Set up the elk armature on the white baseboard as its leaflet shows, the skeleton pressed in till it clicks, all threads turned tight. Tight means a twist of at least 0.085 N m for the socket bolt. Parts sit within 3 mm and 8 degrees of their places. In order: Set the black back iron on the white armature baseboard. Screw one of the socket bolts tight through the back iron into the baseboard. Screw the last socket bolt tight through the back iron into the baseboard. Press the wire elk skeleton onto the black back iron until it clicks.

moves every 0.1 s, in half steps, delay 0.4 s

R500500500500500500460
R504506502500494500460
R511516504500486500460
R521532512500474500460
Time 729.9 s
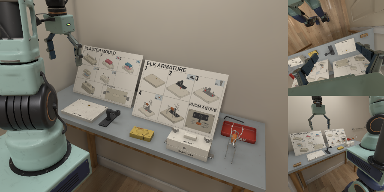C528 R423574456500600501413500550138e433477373

R533550518500458500460
R540562520500448500460
R546568521500442500460
R547570522500440500470
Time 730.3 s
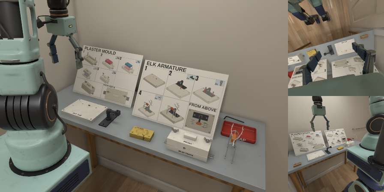C528 R424576457500600501410500543112e433477374

R547570522500440500500
R545568524501440502500
R547568522503440500500
R547570522502440499500
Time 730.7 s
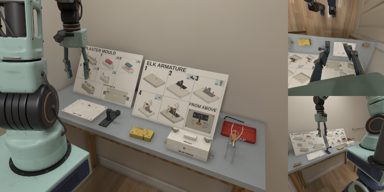C528 R434590461500600500400500504054e435479382

R547570522502440499500
R545570524502440499500
R545568524501440502500
R543564520500444500500
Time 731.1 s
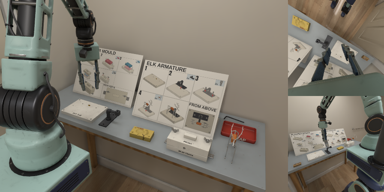C528 R444605466500600500408500460046e440484393

R539558518502450499500
R528544514503462500500
R519526508503478500500
R510512503502488499500
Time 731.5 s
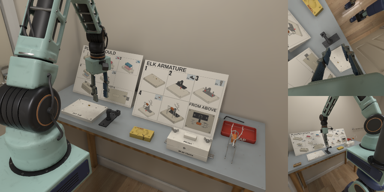C528 R454621471499600499435499424046e448491405

R504504502
hold
R500500500500500500500
hold
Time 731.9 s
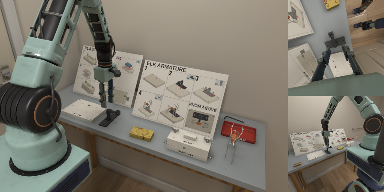C528 R459629474500600500456500410046e455497411

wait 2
R503516500500498500500
R504532502
R504546502500498500500
R503548500
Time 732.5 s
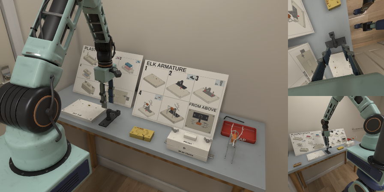C528 R460629474500600500457500410046e455498411

R502542499
R500532500
R500516500
hold
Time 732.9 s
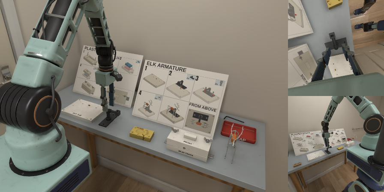C528 R460635474500600500458500409046e456501415

hold
R500500500500500500460
R500500500500500500460
R500500500500500500460
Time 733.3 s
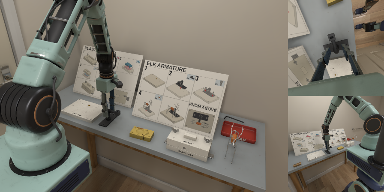C528 R460642474500600500458500409046e457505418

R500500500500500500464
hold
hold
hold
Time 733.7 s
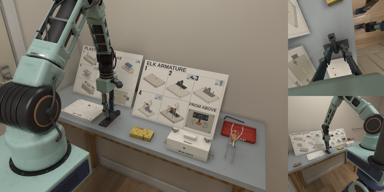C528 R460642474500600500458500409030e457505418

hold
R500484500
R500468500
R500448503500504500500
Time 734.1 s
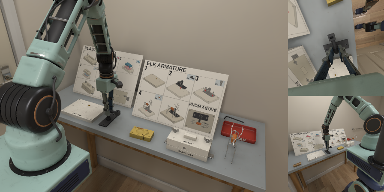C528 R460642474500600500458500409019e457505418

R495438506500510500500
R485442516500528500500
R474456525500546500500
R465468534500556500500
R462476536500558500500
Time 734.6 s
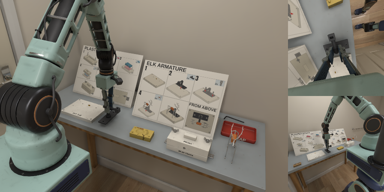C528 R460636474500600500457500410019e456502415

R458484537500560500500
R456490538500560500500
R456496538502558499500
R456500538502558499500
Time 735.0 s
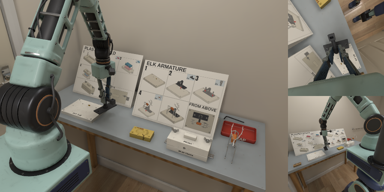C528 R455627479500600500432500426019e451498413

R456504535500558500500
R455504536500558500500
R456506535502558499500
R456508535502558499500
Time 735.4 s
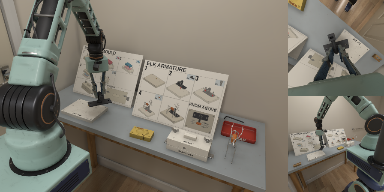C528 R446625487499600500407499463019e442501418

R461510532502552499500
R468510527503546500500
R476506518501534502500
R486500511500522500500
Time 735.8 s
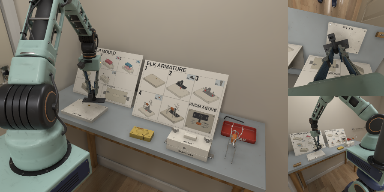C528 R436626495500600500400500507019e434506423

R495500504
R498498501501504502500
hold
R500496500500500500500
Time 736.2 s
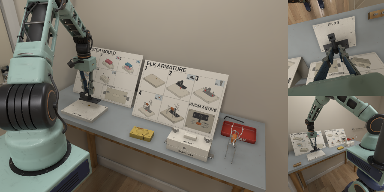C528 R429629501500600501408499540019e427511427

hold
hold
hold
R499510496e490504503
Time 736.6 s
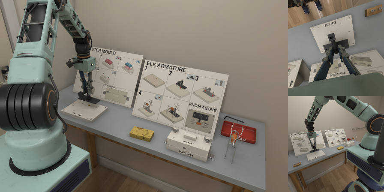C528 R429629502499600501411499545019e427512427

R497524492e489508506
R495528494
R499524496
R499520496
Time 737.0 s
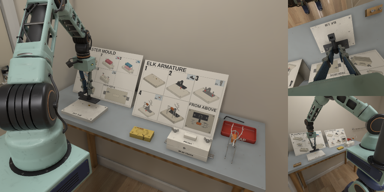C528 R428629502500600501411499545019e427512427

R499516498
R500512500
R502510499
hold
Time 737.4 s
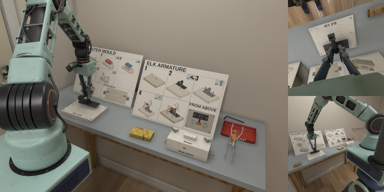C528 R428635501500600501410499545019e425514429

hold
R500498500
hold
hold
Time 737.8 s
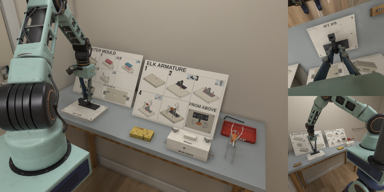C528 R428638501500600501411499545019e425516430

hold
R500500500500500500519
hold
hold
hold
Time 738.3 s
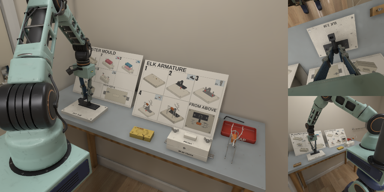C528 R428638501500600501411499545019e425516430

R500496500
R500482500
R500464500500498500485
R498444497500492500500
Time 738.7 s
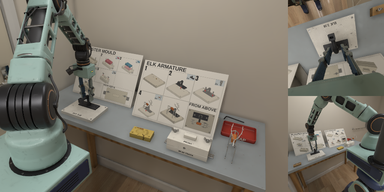C528 R428638501500600501411499545038e425516430

R489438498500476500500
R472454499500446500500
R458476501500422500500
R453492500497412500500
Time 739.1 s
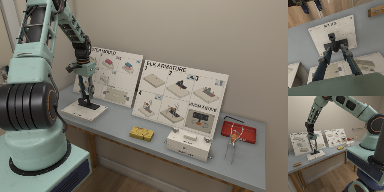C528 R428634501500600501410499544038e425514428

R450500500497408500500
R447506500500410500500
R447510500501410502500
R446514501501410502500
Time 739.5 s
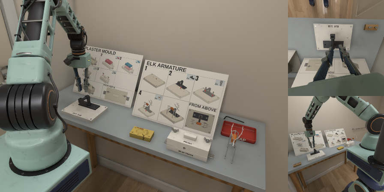C528 R422624500500600501400499510023e426509425

R447516502500410500500
R447516502500412500500
R446518501500410500500
R446520501501410502500
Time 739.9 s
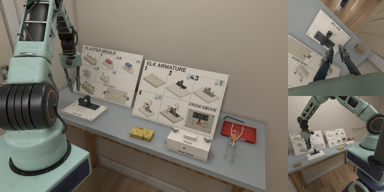C528 R411625501500600500417500444023e426511426

R446518501500412503500
R447516502498412501500
R446518501500410500500
R447516500501410502500
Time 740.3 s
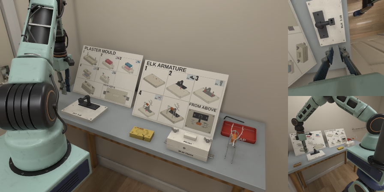C528 R400628501500600500471500404023e426515429

R450512500501412502500
R456508501501420502500
R464506499501434502500
R477504500501456502500
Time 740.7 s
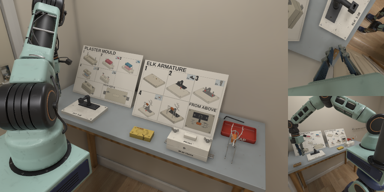C528 R388632502500600499536499407023e424522433

R487502500500476500500
R493500500500490500500
hold
R500500500500500500500
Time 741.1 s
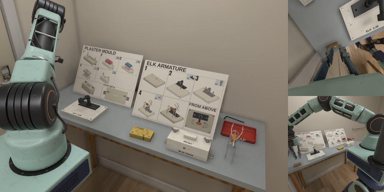C528 R378634502500600500582500443023e422527435

hold
hold
hold
hold
R502518499
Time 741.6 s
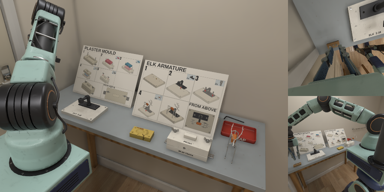C528 R376634502500600500588500453023e422528436

R503536498
R502546499
R500544500
R500538500
R502530499
R502516499
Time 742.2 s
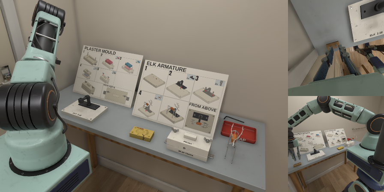C528 R377638501500600500588500453023e422530437

hold
hold
R500498500500500500477
hold
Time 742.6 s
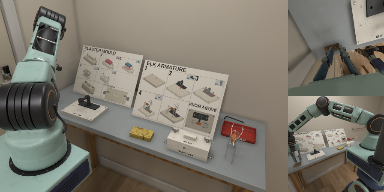C528 R377646501500600500588500453023e421534438

R498500501
hold
hold
hold
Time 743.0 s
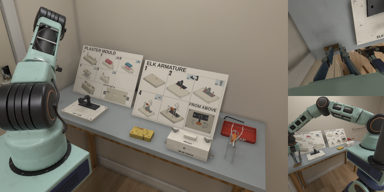C528 R377647501500600500588500453021e421535438

hold
hold
R500488500
R500474500
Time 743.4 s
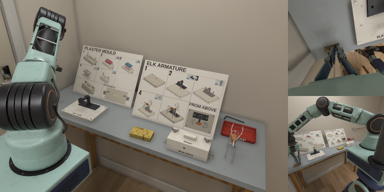C528 R377647501500600500588500453008e421535438

R501456502
R507448502498496501500
R536460505498476501500
R568482511500456500500
